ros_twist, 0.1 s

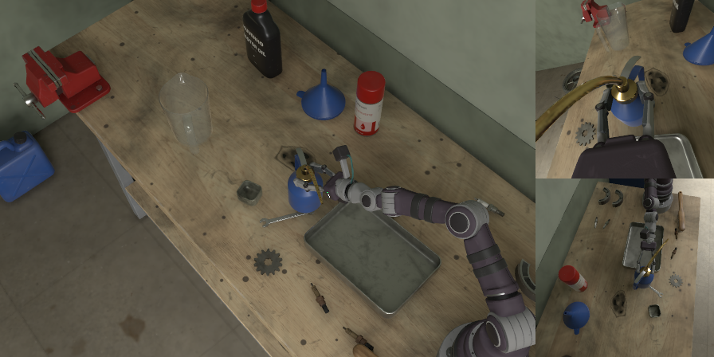R 348 353 156, 55 70 -45, 79 -62 1, 39. Camera -372 310 1278, 53 10 -84, 8 -99 -6

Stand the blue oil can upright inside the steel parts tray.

twist: {linear: {x: -0.034, y: -0.091, z: 0.001}, angular: {x: 0.00, y: 0.01, z: 0.39}}
gripper: {position: 0.000}
